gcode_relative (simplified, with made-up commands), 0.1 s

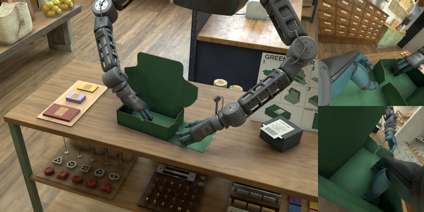R 493 -54 855, -1 3 -100, -7 100 3, 94, tips 13 -10 123, 21 99 126, 5 99 124, -12 102 122. L 490 160 888, -20 -81 -54, -98 12 18, 42, tips 15 -19 125, 21 -75 125, 4 -76 125, -13 -76 121. Base. Camera 1488 665 1776, -70 -44 -57, -53 85 1

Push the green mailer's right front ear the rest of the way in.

T1 G91 G1 X0.0 Y0.0 Z0.0 A0.0 B0.0 C0.0 S79.1
T2 G91 G1 X5.4 Y-9.7 Z-1.1 A0.2 B-0.6 C-0.1 S41.4
